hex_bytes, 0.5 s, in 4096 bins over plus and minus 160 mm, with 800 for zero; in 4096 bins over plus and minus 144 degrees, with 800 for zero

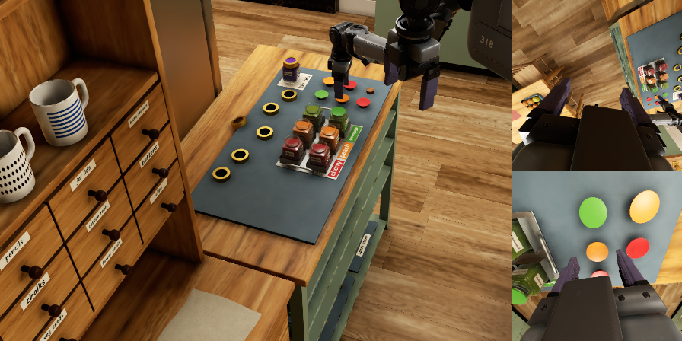R 190 1262 1775, 0 100 0, 33 0 94, 70. L 242 750 1033, 0 100 0, -51 0 86, 94. Base. Camera 1333, -6 67 74, 100 8 0

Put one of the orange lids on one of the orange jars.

7F98098E6800800800403800800800800800800000800800800
